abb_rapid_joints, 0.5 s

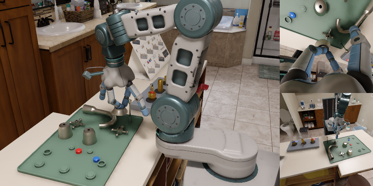R joints -6 14 -17 131 24 66 77, 434 -84 142, -5 -16 -99, -29 -94 17, 0, tips 0 -9 157, 98 0 156, 0 10 157, -97 0 156. Torso joints 585. Base. Camera 83 696 589, 31 -85 -43, -94 -34 -1
MoveAbsJ [-6.5,14.1,-17.2,130.7,24.4,66.1,76.9], vmax, fine, tool0;
g_MoveTo 0.1;
Set_thumb [0.0,-9.2,157.0];
Set_index [97.6,0.0,155.6];
Set_middle [0.0,9.8,157.0];
Set_ring [-97.5,0.0,155.7];
Set_torso [585.2];
Set_base [0.0,0.0,0.0];

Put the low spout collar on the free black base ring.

MoveAbsJ [11.6,14.5,-12.4,125.1,23.3,64.1,59.8], vmax, fine, tool0;
g_MoveTo 0.0;
Set_thumb [0.0,3.5,149.7];
Set_index [97.1,0.0,155.8];
Set_middle [0.0,-9.9,144.3];
Set_ring [-97.1,0.0,155.8];
